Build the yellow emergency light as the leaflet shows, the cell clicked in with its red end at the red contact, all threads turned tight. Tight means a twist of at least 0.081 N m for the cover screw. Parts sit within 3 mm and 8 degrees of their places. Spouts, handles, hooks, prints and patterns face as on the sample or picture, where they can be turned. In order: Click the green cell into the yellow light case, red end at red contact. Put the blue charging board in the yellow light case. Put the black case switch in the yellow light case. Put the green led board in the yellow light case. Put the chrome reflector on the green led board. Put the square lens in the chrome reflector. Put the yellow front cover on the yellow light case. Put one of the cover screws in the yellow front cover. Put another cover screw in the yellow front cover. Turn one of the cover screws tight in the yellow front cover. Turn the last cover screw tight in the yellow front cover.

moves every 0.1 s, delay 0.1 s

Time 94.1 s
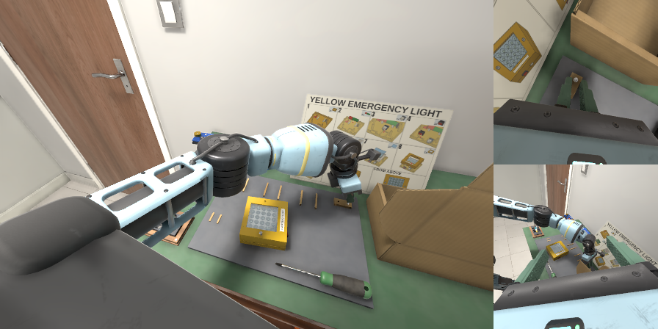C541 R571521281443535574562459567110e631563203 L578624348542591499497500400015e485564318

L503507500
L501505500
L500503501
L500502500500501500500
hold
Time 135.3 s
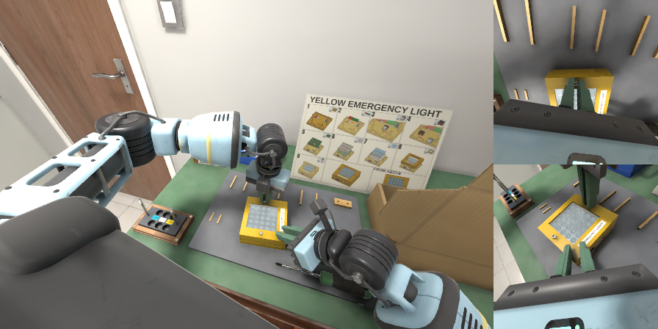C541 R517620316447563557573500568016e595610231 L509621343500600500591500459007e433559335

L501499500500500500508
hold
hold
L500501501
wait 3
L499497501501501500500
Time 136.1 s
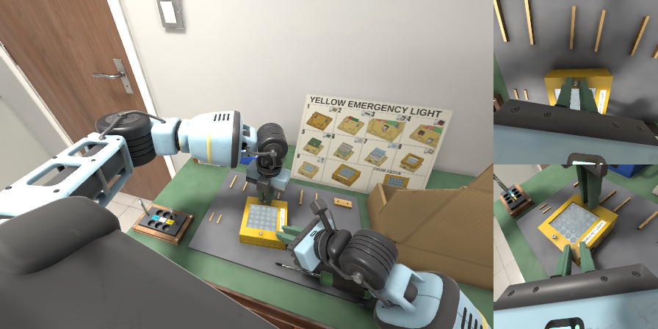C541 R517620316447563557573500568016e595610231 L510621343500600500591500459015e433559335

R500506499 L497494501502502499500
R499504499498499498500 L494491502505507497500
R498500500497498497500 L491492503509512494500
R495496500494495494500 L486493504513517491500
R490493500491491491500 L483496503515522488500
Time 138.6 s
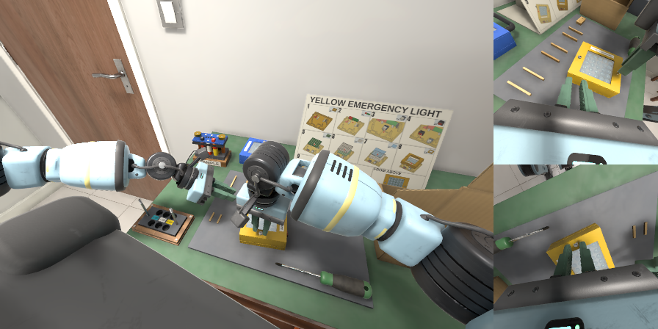C541 R504617315499600497405500532016e568569274 L486614343583556504505499400015e376558308

R500501501503466499500
R500501501502471500500
R499501501502478500500
R500501501501485500500e501502500
hold
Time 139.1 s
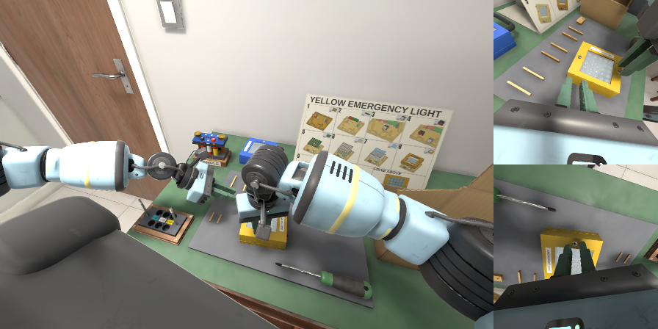C541 R504618316500600502402500479016e569566274 L486614343583556504505499400015e376558308

R500500500500498500500
hold
hold
R500502500 L504501500
R500503500 L508502501
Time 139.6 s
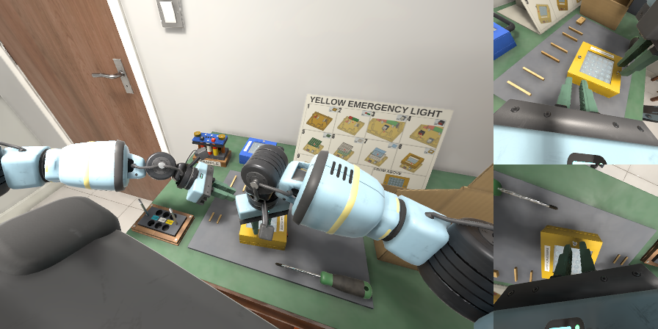C541 R504618315500600502403500475016e569567274 L486614343583556504505499400015e376558308

R500504500 L514504501
R500505500 L520505501
R500506500 L521505501
R501506500 L519505501
R500505500 L514507501
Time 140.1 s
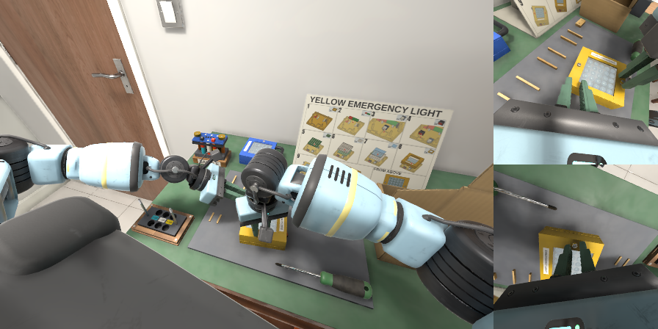C541 R504620315500600502403500475016e569568274 L495616343583556504505499400015e381560313

R500503500 L509507500
L504506500
L501505500
L499504500
hold
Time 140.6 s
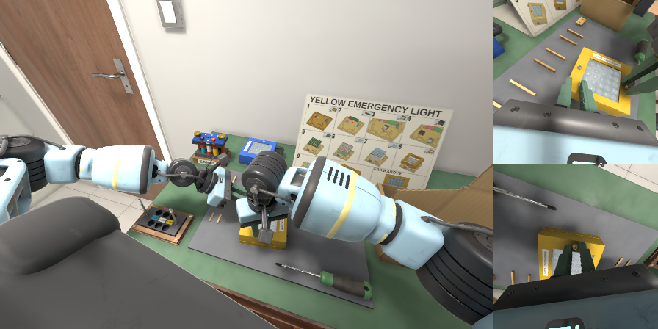C541 R504621315500600502403500475016e569569273 L499619343583556504505499400015e385562316

L499503500
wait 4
R500500500 L500504500
hold
L499504500
hold
hold
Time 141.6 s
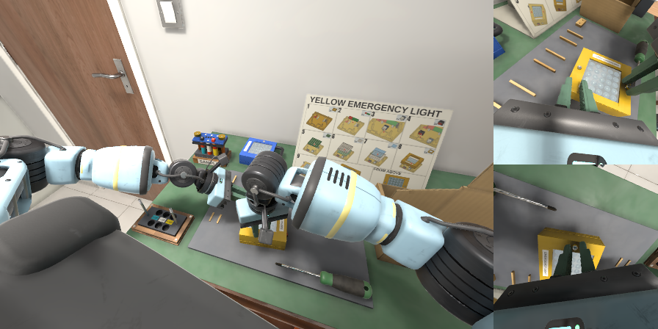C541 R504621315500600502403500475016e569569274 L499619344583555504506499400015e385562316

hold
R500501501 L499505500
R500502501
R500503501
hold
R500502501
hold
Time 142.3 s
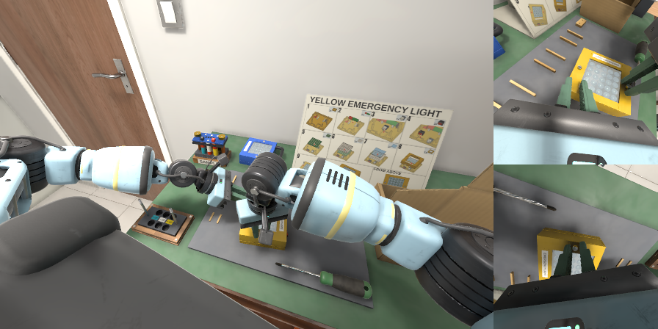C541 R504622316500600502403500475016e569569274 L499619344584555504506500400015e385562316

R500500501
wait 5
R500500500499500500500
R500499500499504500493 L499506500
R500499500499525500500
R501500500499547500500
R500500500500558500497
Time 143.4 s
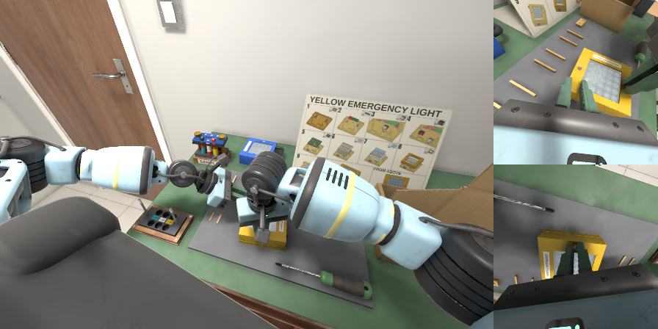C541 R504622316500600501400500490009e568569274 L499619344584555504506500400015e385562316

R500500500500560500500
R500500500500560501500e498513497
R500500500501560500500
R500500501501560500500
R500501501500560500500
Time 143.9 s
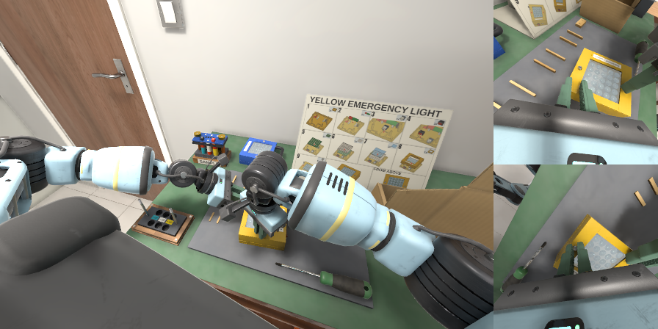C541 R504622315501600500446500584008e567575272 L499619344584555504505500400015e385562316

R500501501500560500500e495514496
R500501501501560500500
R500501501501561500500
R500501502501561500500
R500501502501560500500e492515495
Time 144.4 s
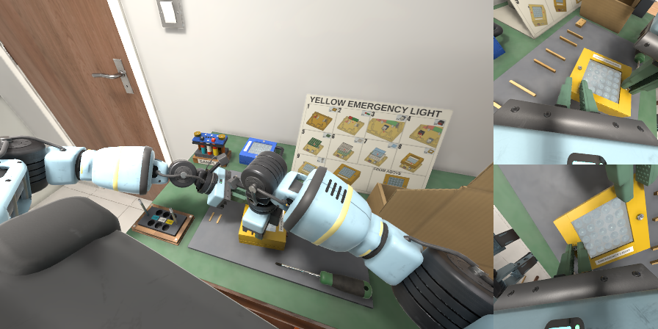C541 R504622315500600499552500585008e565581271 L499619344584555504506500400015e385562316

R500501502501560500500
R500501501501560500500
R500501501501560500500
R500501501500560499500e487516493
R500501501500560499500
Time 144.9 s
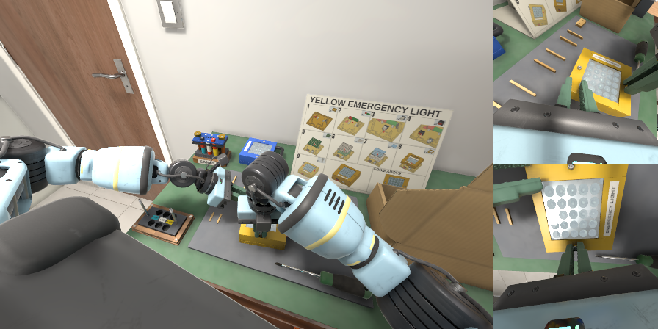C541 R504622315499600500600500490008e561588268 L499619344584555504506500400015e385562317

R500501501501559499500
R500501501501555499500
R501501500500536500500e495506497
R501501500500514500500
hold
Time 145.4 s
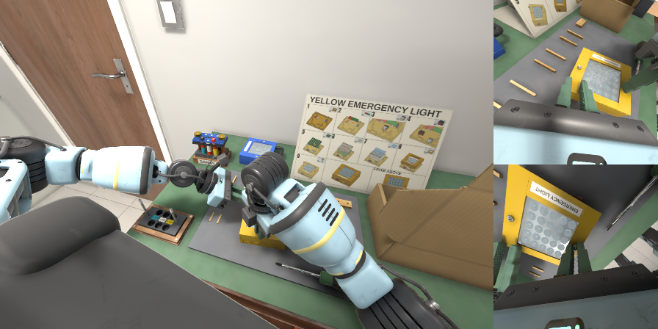C541 R504622316500600500548500413008e555595265 L499619344584555504506500400015e386562316

hold
R500500501500475500507e520478511
R500500501500449500500e535454520
R501500501500440500500e533447519
R501500501499440500500
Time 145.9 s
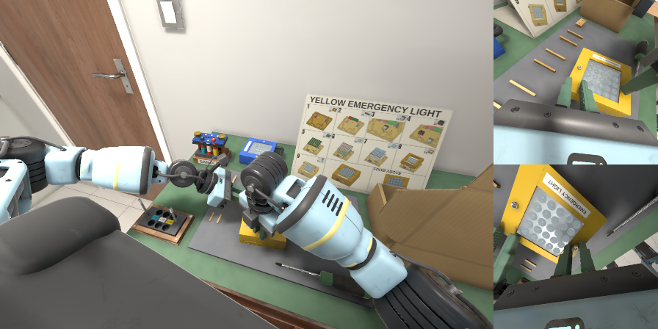C541 R504622316500600501574500433015e562586269 L499619344584555504506500400015e385562317

R501500500499440500500
R500500500499439501500
R500499501499439501500
R500500501499440500500
R500500501500440500500
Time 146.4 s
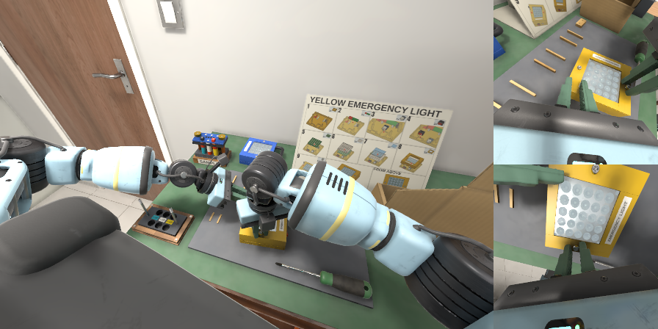C541 R504622316500600500592500538015e567573273 L499619344584555504506500400015e385562317

R500500501500440500500
R500500501500440500500
R500500501500440500500
R500500500499440500500
R500500501499440500500
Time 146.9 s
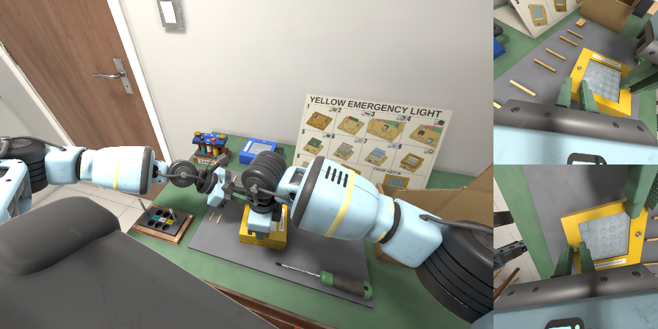C541 R504622316500600500506500600015e569568274 L499619344584555504506500400015e385562316

R500500501500440500500
R500500501500439500500
R500500500499440500500
R500501500499440500500e500498501
R500501501500440500500
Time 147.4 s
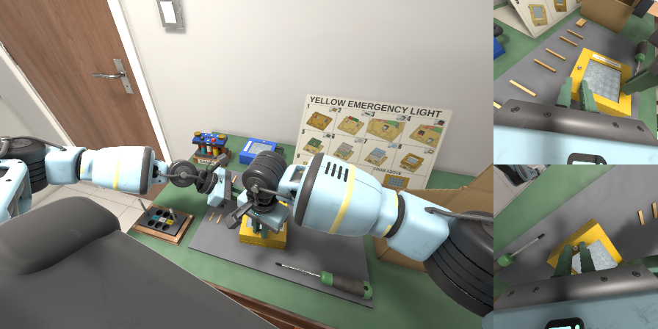C541 R504622316500600500413500549015e569563275 L499619344584555504506500400015e385562317

R500500501500444500500
R500499501500465500500
R500501500500491500493
R500501500500522500500
R500501500500547500500
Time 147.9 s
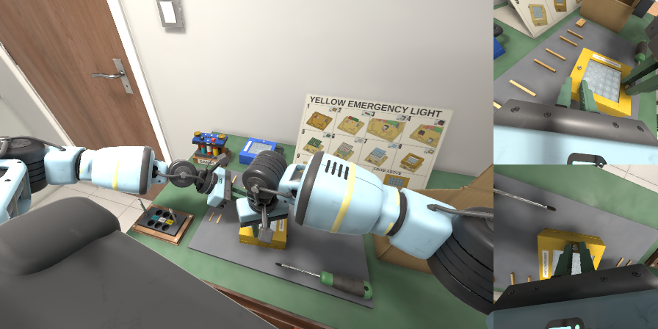C541 R504622316500600500403500477009e569562275 L499619344584555504506500400015e385562316

R500501500500558500500
R500501500500560500500
R500501501500560500500
R499501501500560500500e499509498
R499501501500561500500
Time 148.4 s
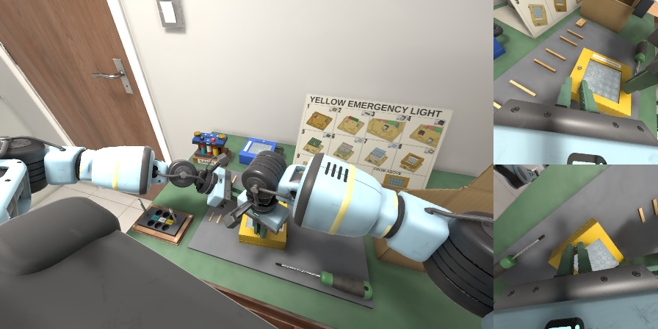C541 R504622315500600500428500570009e569564275 L499619344584555504506500400015e385562316

R499501501501561501500
R500501501501560500500
R500501501500560500500
R500501501500561500500
R500501501501560500500e499512497
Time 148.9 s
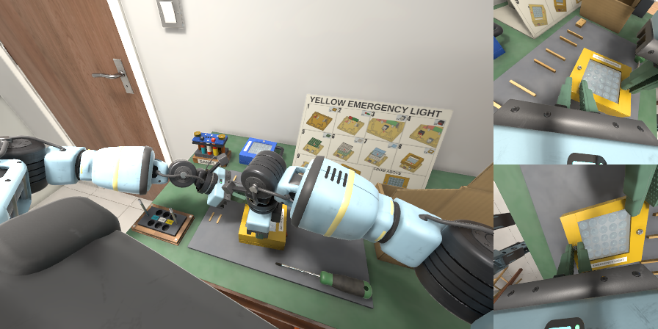C541 R504622315501600499532500595009e568568274 L499619344584555504506500400015e385562316

R500501501501560500500 L499505500
R500501502501560500500
R500501502501561500500 L499506500
R501501501501560500500
R501501501500560500500
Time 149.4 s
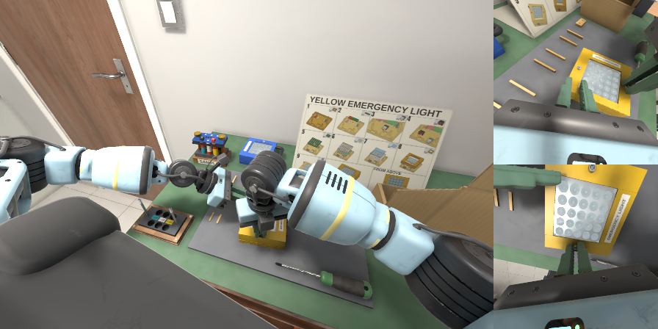C541 R504622315500600500599500512009e567574273 L499619344584555504506500400015e385562317

R501501501500560500500
R501501501500560500500
R500501501501556500500e494515495
R500501500500536500500
R500501500500513500500
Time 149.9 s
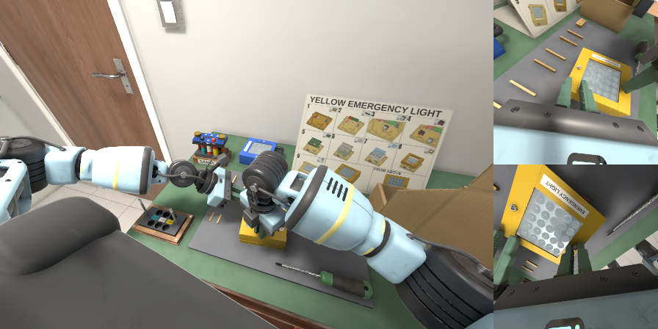C541 R504622316500600500557500418009e565580271 L499619344584555504506500400015e385562316

hold
R500501500500500500500
hold
hold
R500500500500475500507e506484505
R500500500499450500500
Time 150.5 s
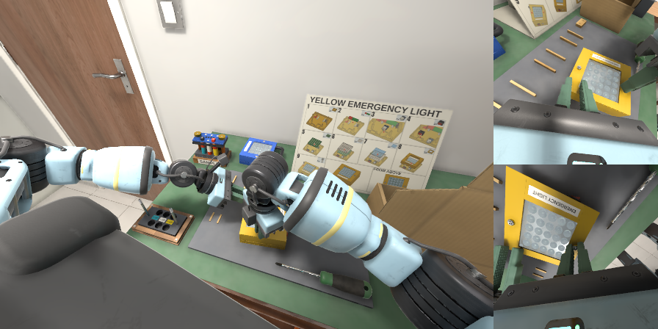C541 R504622316500600500547500411009e565581271 L499620344584555504506500400015e386562317

R500500501499440500500
R500500501500440500500
R500500501500440500500
R500500501500440500500
R500500501500440500500
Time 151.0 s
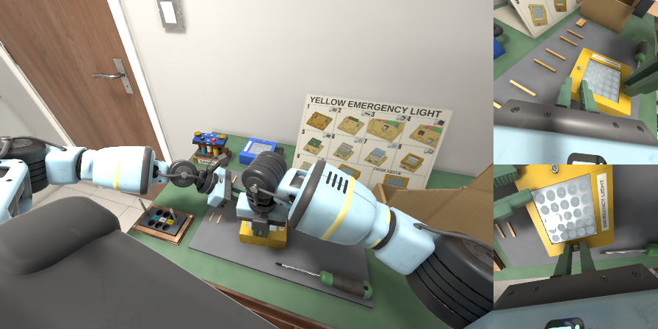C541 R504622316500600500600500494016e568573273 L499620344584555504506500400015e386562317

R500500501500440500500
R500500500499440500500
R501500501499440500500
R500500501500440500500
R500500501500440500500
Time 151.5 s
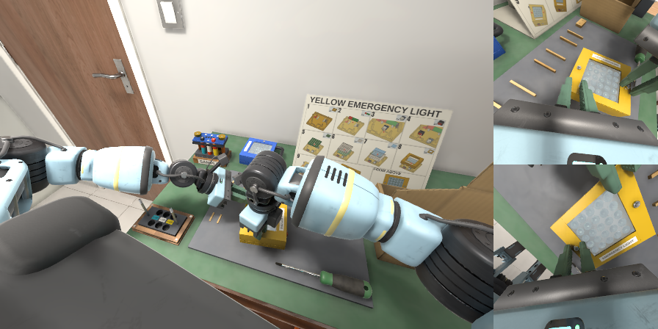C541 R504622316500600500549500587016e568567274 L499620344584555504506500400015e386562317

R500500500499440500500
R500500501499440500500
R500500501500440500500
R500500501500439500500e501498501
R500501500499439500500
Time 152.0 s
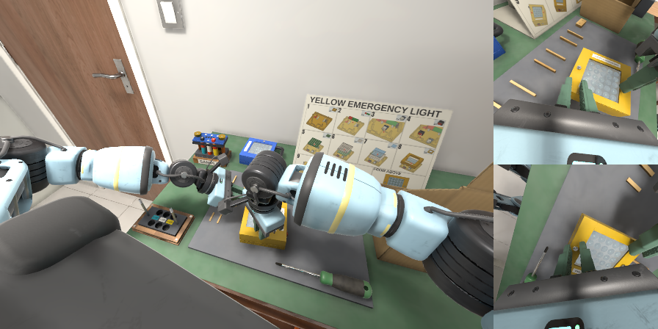C541 R504622316500600500443500582016e569563275 L499620344584555504506500400015e386562317

R500501500499440500500
R500500501500441500500
R500500501500445500500
R500500501500464500500
R500500501500489500493
